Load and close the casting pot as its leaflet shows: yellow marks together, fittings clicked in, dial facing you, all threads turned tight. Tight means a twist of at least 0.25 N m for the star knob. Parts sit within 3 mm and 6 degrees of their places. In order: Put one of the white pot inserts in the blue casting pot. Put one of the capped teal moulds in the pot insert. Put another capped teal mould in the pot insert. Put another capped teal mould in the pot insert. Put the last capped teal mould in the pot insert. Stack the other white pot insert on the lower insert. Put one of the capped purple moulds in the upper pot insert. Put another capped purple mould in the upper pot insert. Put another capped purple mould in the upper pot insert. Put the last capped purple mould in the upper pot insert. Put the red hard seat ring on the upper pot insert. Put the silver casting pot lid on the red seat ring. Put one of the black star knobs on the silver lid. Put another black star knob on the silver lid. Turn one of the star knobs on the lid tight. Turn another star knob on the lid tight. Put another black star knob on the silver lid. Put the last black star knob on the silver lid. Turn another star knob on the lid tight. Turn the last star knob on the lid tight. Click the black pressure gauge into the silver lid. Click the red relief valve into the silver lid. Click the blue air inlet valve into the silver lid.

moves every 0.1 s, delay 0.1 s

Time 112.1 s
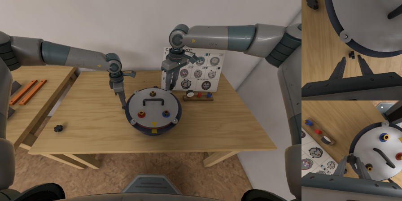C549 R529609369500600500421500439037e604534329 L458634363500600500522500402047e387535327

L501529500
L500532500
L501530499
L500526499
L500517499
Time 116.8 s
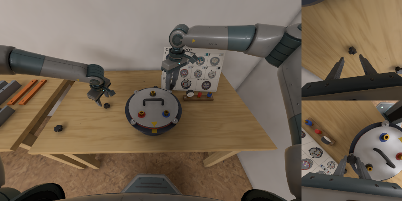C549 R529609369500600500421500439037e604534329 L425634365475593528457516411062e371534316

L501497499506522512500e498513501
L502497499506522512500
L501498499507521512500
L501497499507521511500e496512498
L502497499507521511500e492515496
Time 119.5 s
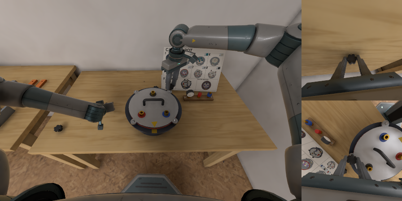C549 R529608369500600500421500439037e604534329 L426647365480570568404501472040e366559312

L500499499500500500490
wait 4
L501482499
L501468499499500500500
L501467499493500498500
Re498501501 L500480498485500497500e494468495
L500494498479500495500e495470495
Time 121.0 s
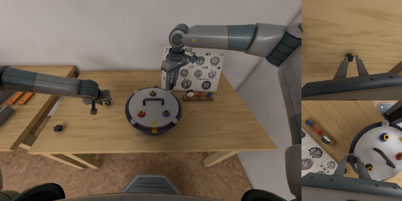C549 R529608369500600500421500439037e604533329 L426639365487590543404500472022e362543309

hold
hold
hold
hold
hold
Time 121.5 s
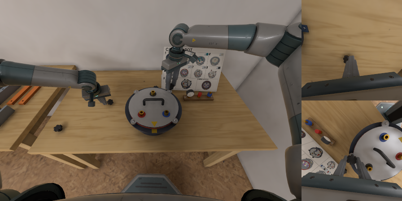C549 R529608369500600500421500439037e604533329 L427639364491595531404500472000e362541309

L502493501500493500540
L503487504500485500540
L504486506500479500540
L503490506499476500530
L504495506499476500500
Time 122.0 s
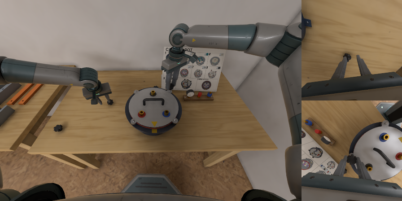C549 R529608369500600500421500439037e604533329 L427636366488595530408501460040e365540311

L503497506499476500500
L504498506500476500500
L504497506500476500500e520498517
L504497506500476500500
L504497506499476499500
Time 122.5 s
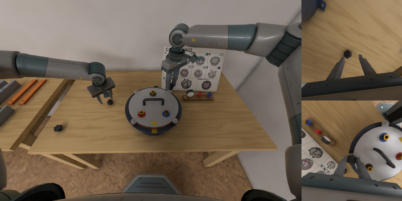C549 R529608369500600500421500439037e604533329 L428635368479595523426500432058e371540317

L504497506499476499500
L505498506500476499500
L505497505500476500500
L505497505500477500500
L503498503500484500500
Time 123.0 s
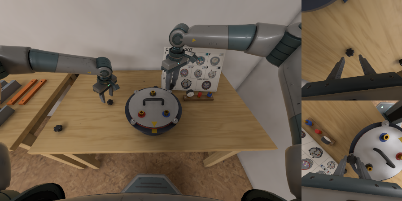C549 R529608369500600500421500439037e604533329 L430634371474596514453500412058e378540322

L502499501500491500500
hold
hold
hold
L500508499500498500500
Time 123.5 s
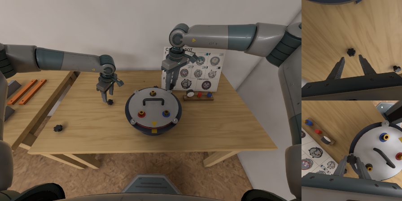C549 R529608369500600500421500439037e604533329 L431634372472596510466500406058e381541324

L500517499500496500500
L500527499
L500530499
L500528499500499500500
L500522499
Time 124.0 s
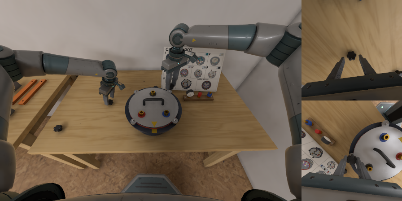C549 R529608369500600500421500439037e604533329 L430642372472596509470500405058e382545325

L500514499
L500508499
hold
hold
L501500499
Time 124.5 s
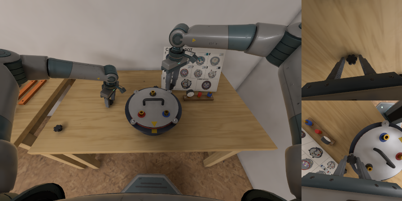C549 R529608369500600500421500439037e604533329 L430648372472596509470500405058e383549326

L501499499500500500496
hold
L500499499500500500496
Le503499502
L500499499500500500496
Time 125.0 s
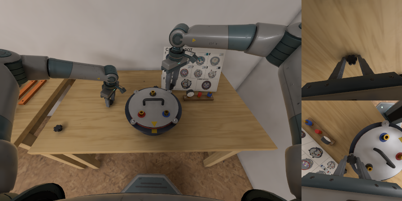C549 R529608369500600500421500439037e604533329 L430648372472596508470500405050e383549326

hold
L501499499500500500496
hold
L501498499501500500496
hold
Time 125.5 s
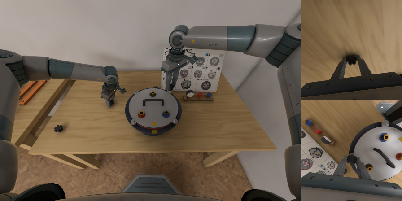C549 R529609369500600500421500439037e604534329 L430649372472596508470499405041e383549326

L500499499500500500496
L500499499500500500500
hold
hold
L500496499500500498500
L500494499498500495500
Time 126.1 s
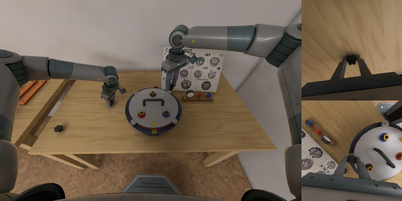C549 R529609369500600500421500439037e604534329 L430649372472596509470500405041e383549326

L499494499496500489500
L499495499494500483500
L498497500494500479500
L498497500493500477500
L498497500493500477500
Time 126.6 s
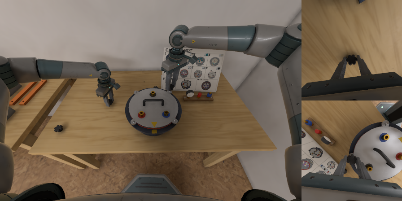C549 R529609369500600500421500439037e604534329 L430648372490599502470499405041e376550321

L498497500493500477500
L498497500493500477500
L499497500494500476500
L498498500493499476500
L498498500493499476500
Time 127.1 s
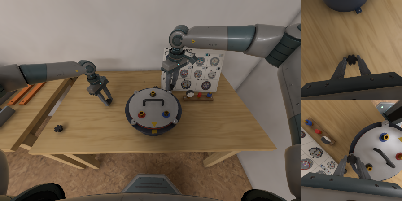C549 R529609369500600500421500439037e604534329 L429647372522597492469499405041e366556313

L498499500493500477500
L498499500493500477500
L499499500494500477500
L499499501494499478500
L499500500495499482500
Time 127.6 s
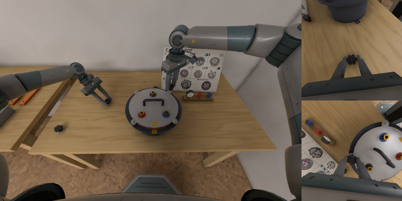C549 R529609369500600500421500439037e604534329 L428647372551584483470500405041e363564308

L499501500496500486500
L500501499498500491500
L501501499
L501500499
Le503499504
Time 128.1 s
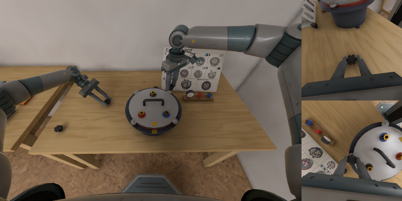C549 R529609369500600500421500439037e604534329 L428648373564574480470500405041e364571307

hold
hold
hold
hold
L501499499500500500521
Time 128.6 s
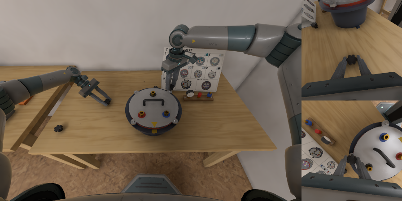C549 R529609369500600500421500439037e604534329 L428648373565574480470500405041e364570308

hold
hold
hold
L501492499
L500481499
L500476499501500504500
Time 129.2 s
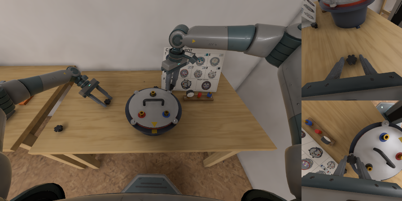C549 R529609369500600500421500439037e604534329 L428648373565574480470500405062e364570308

L500480499503500510500
L500488499505500516500
L500493500506500520500
L499495500507500521500
L499496500507500521500
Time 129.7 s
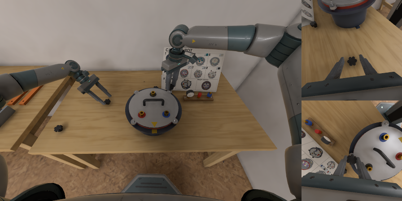C549 R529609369500600500421500439037e604534329 L428641373554583483470500405062e361563307

L498496500507500521500
L498496500506500522500e509477511
L498495500506500522500e512476514
L499494500506500522500
L499494500507501521500
